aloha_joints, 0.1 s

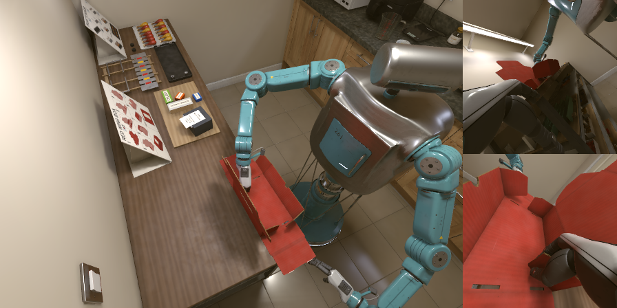R joints 79 39 -100 89 83 -33 -10, 506 -114 896, 1 1 -100, 51 86 1, 0, tips 17 40 123, 20 52 124, 5 51 124. L joints 23 42 -24 49 131 -83 -115, 415 315 833, 17 -62 -77, -21 74 -64, 96, tips 15 12 123, 21 -105 124, 4 -100 126. Torso joints 366. Base. Camera 791 284 1897, -26 -49 -83, -88 48 -1
[0.398, 0.741, -0.417, 0.859, 2.295, -1.440, -2.008, 1.00, 0.015, 0.012, 0.123, 0.021, -0.105, 0.124, 0.004, -0.100, 0.126, 1.370, 0.677, -1.740, 1.557, 1.454, -0.577, -0.174, 0.00, 0.017, 0.040, 0.123, 0.020, 0.052, 0.124, 0.005, 0.051, 0.124, 0.366, 0.000, 0.000, 0.000]

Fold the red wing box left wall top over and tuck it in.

[0.362, 0.816, -0.405, 1.082, 2.291, -1.373, -1.870, 1.00, 0.015, 0.012, 0.123, 0.021, -0.106, 0.124, 0.004, -0.106, 0.126, 1.345, 0.667, -1.749, 1.528, 1.462, -0.563, -0.199, 0.00, 0.017, 0.055, 0.117, 0.020, 0.043, 0.120, 0.005, 0.047, 0.122, 0.365, 0.000, 0.000, 0.000]
